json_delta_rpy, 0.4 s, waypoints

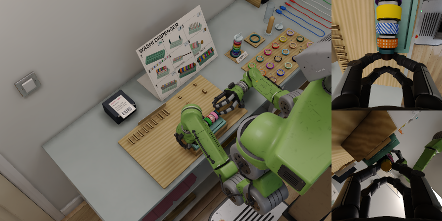R 430 -67 114, -1 100 0, -80 -1 59, 18, tips 18 -18 146, 18 16 146, -18 5 145, -18 -5 145. L 417 151 104, 14 0 -99, -99 -1 -14, 19, tips 19 17 145, 18 -18 145, -18 -4 145, -18 5 145. Base. Camera -86 640 1462, 42 -33 -84, -68 -74 -5

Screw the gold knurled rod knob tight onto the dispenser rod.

{"right": {"position": {"x": -0.9, "y": -0.4, "z": -0.5}, "rotation": {"roll": -0.1, "pitch": -0.1, "yaw": 0.0}, "grip": 0.19, "thumb": {"thumb_x": -0.1, "thumb_y": -3.2, "thumb_z": 0.3}, "index": {"index_x": 0.0, "index_y": 2.9, "index_z": 0.7}, "middle": {"middle_x": 0.0, "middle_y": 3.3, "middle_z": 0.7}, "ring": {"ring_x": 0.0, "ring_y": -3.1, "ring_z": 0.6}}, "left": {"position": {"x": -0.3, "y": 0.3, "z": 0.2}, "rotation": {"roll": -0.1, "pitch": 0.1, "yaw": 0.0}, "grip": 0.04, "thumb": {"thumb_x": -0.1, "thumb_y": -30.1, "thumb_z": -17.1}, "index": {"index_x": -1.0, "index_y": 44.0, "index_z": -29.0}, "middle": {"middle_x": 0.0, "middle_y": 42.0, "middle_z": -35.0}, "ring": {"ring_x": 0.0, "ring_y": -42.0, "ring_z": -35.0}}, "base": {"forward": 0.0, "left": 0.1, "turn_left": 0.0}}
